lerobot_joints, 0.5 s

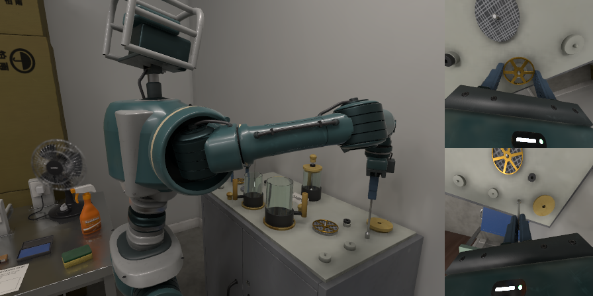R joints 102 33 -112 63 -74 81 -96, 588 -265 159, 0 0 -100, 84 55 0, 5. L joints 93 53 -117 85 -86 66 79, 498 340 33, 0 0 -100, -74 67 0, 62. Torso joints 483. Base. Camera -146 -695 487, 46 86 -23, 88 -48 -2
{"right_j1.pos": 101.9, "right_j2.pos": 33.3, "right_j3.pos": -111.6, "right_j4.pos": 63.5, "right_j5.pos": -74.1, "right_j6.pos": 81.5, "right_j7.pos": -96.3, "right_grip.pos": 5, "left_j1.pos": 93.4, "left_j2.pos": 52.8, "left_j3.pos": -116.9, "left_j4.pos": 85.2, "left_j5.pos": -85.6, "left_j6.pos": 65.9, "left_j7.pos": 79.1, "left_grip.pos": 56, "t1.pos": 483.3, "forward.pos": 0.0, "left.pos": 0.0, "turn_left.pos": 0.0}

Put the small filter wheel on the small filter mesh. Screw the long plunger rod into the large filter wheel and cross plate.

{"right_j1.pos": 105.2, "right_j2.pos": 33.4, "right_j3.pos": -110.4, "right_j4.pos": 64.6, "right_j5.pos": -73.3, "right_j6.pos": 85.0, "right_j7.pos": -95.3, "right_grip.pos": 0, "left_j1.pos": 96.9, "left_j2.pos": 53.9, "left_j3.pos": -115.6, "left_j4.pos": 87.8, "left_j5.pos": -84.8, "left_j6.pos": 70.0, "left_j7.pos": 80.2, "left_grip.pos": 47, "t1.pos": 483.3, "forward.pos": -0.1, "left.pos": 0.0, "turn_left.pos": 0.0}
